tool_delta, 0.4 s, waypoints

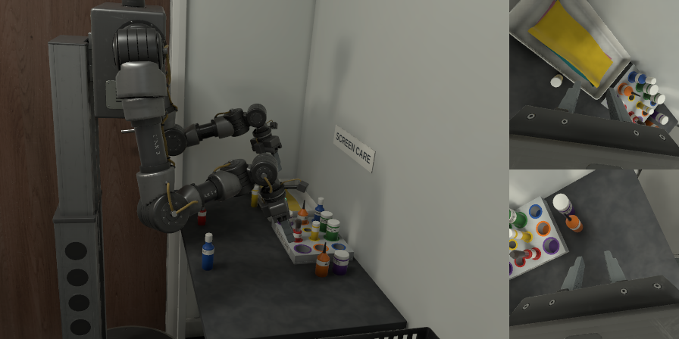R 147 640 1234, 42 91 0, 2 -1 -100, 38. L 114 613 1706, 36 93 4, 66 -23 -71, 47. Base. Camera 797, 3 34 94, 100 -7 0

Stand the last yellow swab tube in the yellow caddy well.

R500500500 L476437490500506554500 B500500500
